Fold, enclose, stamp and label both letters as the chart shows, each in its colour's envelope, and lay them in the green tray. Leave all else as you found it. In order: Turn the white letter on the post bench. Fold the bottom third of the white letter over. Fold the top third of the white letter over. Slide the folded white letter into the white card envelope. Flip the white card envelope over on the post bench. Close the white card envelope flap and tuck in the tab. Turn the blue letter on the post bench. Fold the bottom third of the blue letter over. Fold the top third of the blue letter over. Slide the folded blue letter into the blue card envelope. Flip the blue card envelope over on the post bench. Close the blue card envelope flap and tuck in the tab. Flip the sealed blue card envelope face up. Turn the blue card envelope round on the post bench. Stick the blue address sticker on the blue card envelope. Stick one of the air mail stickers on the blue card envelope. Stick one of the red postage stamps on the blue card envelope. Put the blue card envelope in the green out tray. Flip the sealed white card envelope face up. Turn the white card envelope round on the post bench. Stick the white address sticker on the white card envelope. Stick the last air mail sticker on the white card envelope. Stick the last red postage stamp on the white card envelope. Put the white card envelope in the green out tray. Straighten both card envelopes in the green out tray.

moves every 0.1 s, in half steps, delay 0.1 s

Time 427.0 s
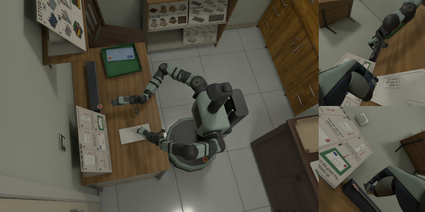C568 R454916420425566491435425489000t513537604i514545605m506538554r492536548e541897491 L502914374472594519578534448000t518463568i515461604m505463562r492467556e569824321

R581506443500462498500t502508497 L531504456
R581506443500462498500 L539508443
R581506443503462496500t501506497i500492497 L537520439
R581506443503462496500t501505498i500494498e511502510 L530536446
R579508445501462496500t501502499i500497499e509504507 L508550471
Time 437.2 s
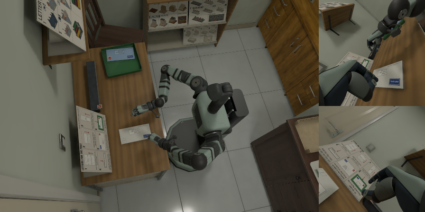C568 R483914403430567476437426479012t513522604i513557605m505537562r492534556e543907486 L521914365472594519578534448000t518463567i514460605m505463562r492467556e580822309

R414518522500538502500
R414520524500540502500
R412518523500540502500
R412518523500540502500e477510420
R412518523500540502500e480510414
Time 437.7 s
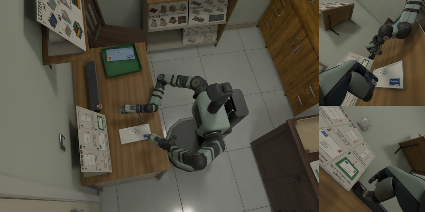C568 R461919409425566499434425500013t513522604i513557605m505537562r492534556e537911472 L521914364472594519578534448000t518463567i514460605m505463562r492467556e580822309

R414518524500538502500e483504413
R418516522500534502500e486498415
R430518522500524500500e492498432
R444518520500512500500
R459514518
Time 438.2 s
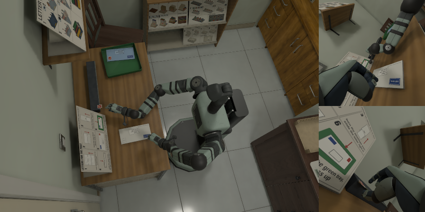C568 R439925416429566523437425521013t513522604i513557605m505537562r492534556e534911452 L521914364472594519578534448000t518463567i514460605m505463562r492467556e580822309

R470510514
R485506508500500500500
hold
hold
hold
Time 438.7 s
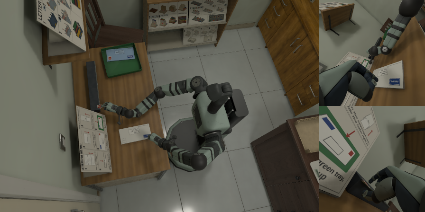C568 R432928419429566525438425522013t513522604i513557605m505537562r492534556e533911448 L521914364472594519578534448000t518463567i514460605m505463562r492467556e580822309

hold
hold
hold
R502498502
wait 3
R495496503
R489496506
R487498508
R487498508
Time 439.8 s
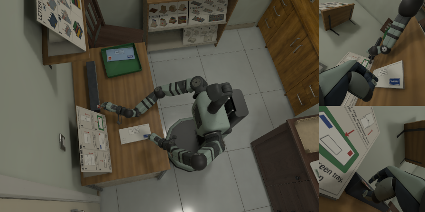C568 R429928420429566525438425522013t513522604i513557605m505537562r492534556e533910448 L521914364472594519578534448000t518463567i514460605m505463562r492467556e580822309

R487498508
R491496507
R497498504
R500498502
R502498500
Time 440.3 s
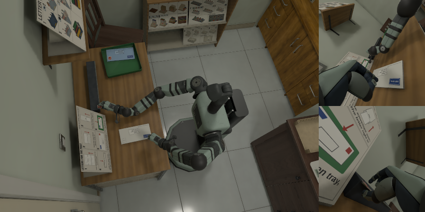C568 R427928422429566525438425522013t513522604i513557605m505537562r492534556e532909447 L521914364472594519578534448000t518463567i514460605m505463562r492467556e580822309

hold
Rt500502500
Rt500505500i500496500
hold
Rt500505500
Rt500504500i501496500
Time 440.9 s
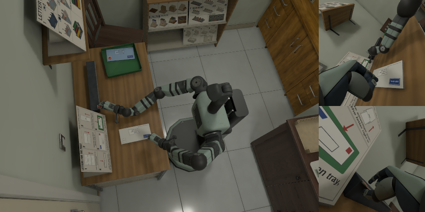C568 R426928422429566525438425522008t513525604i513555605m505536562r492534556e532909447 L521914364472594519578534448000t518463567i514460605m505463562r492467556e580822309

Rt500504500i501496500
Rt500504500
Rt500505500i500496500
Rt500499500i500496500
Ri500496500
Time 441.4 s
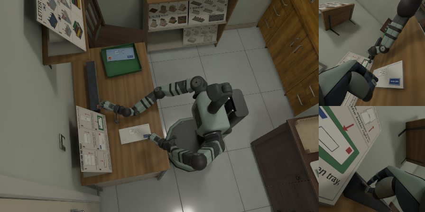C568 R426928422429566525438425522000t513531605i514550605m505536562r492534556e532909447 L521914364472594519578534448000t518463567i514460605m505463562r492467556e580822309

Ri500496500
Ri501496500
Ri501496500
Rt500504499i500498499
Rt501509497i501494497m500500498r500500498
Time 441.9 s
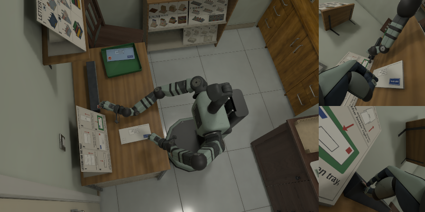C568 R426928422429566525438425522000t513528605i514545606m505536562r492534556e532909447 L521914364472594519578534448000t518463567i514460605m505463562r492467556e580822309

Rt501513496i502491495m500500497
Ri502490496r500500497
Rt500508498m500500497
Rm500500497r500500498
Rr500500498
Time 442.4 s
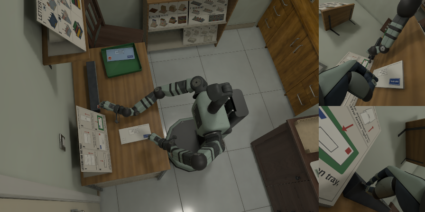C568 R426928422429566525438425522000t513533603i515544605m505537559r492534553e532909447 L521914364472594519578534448000t518463567i514460605m505463562r492467556e580822309

R502500500500500500500i501490496m500500497r500500498
Rr500500498
R500492502m500500498r500500498
R498482502t501507497m500500498r500500498
R498474502t501508497m500500498r500500498
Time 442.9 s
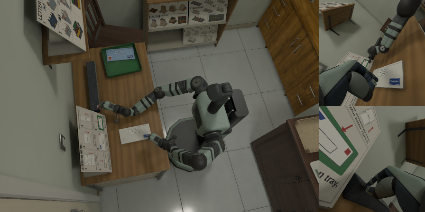C568 R426927422429566525438425522000t513533604i514542604m505537555r492534550e532909447 L521914364472594519578534448000t518463567i514460605m505463562r492467556e580822309

R496470499m500501498r500501498
R494460499
R499456496500498500500e494488499
R514468484500486500500r499501499e502504525
R531484470500470500500e510518554
